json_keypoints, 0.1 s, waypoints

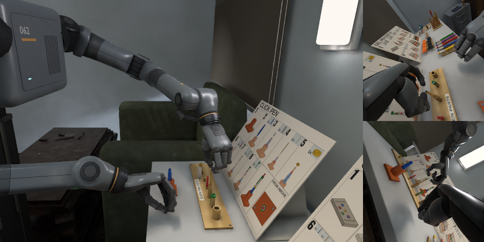R 469 -121 52, 56 -14 -82, 74 52 42, 0, tips 16 41 123, 24 52 124, 6 50 124, -13 51 121. L 604 -9 106, 0 -1 -100, -42 91 -1, 6, tips 17 -30 108, 25 -62 109, 6 -44 75, -13 -40 67. Base. Camera 503 -678 466, 0 95 -30, 100 1 3
{"right": {"points": [401.6, -104.7, 150.0, 461.1, -126.2, 47.6, 476.0, -115.7, 55.9], "thumb": [16.5, 40.5, 122.9], "index": [23.9, 51.7, 124.5], "middle": [5.6, 50.2, 124.1], "ring": [-12.9, 51.2, 121.2]}, "left": {"points": [603.6, -8.2, 226.3, 598.5, 2.6, 106.2, 609.7, -21.4, 106.4], "thumb": [16.9, -30.2, 107.9], "index": [25.4, -62.3, 108.6], "middle": [5.6, -44.1, 74.9], "ring": [-13.1, -40.3, 66.7]}, "base": [0.0, 0.0, 0.000]}

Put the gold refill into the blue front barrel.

{"right": {"points": [401.3, -104.7, 150.3, 460.0, -126.2, 47.4, 474.9, -115.7, 55.7], "thumb": [17.1, 43.2, 122.0], "index": [23.9, 49.8, 123.7], "middle": [5.6, 49.3, 123.9], "ring": [-13.5, 51.9, 121.2]}, "left": {"points": [603.7, -8.2, 216.1, 598.6, 2.5, 96.0, 609.8, -21.4, 96.3], "thumb": [16.9, -30.4, 107.9], "index": [25.7, -61.9, 108.6], "middle": [5.6, -44.2, 74.4], "ring": [-13.2, -40.5, 66.3]}}
